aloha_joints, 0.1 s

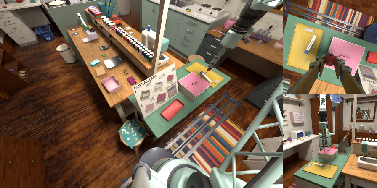R joints -4 38 90 0 52 108, 864 57 1069, 0 0 -100, -97 25 0, 32. Torso joints 149. Base. Camera 41 245 1565, 48 27 -83, 50 -87 0
[-0.067, 0.667, 1.562, 0.002, 0.914, 1.888, 0.18, 0.149, 0.000, 0.000, 0.000]

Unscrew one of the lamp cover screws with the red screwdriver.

[-0.068, 0.670, 1.562, 0.001, 0.911, 1.548, 0.00, 0.149, 0.000, 0.000, 0.000]
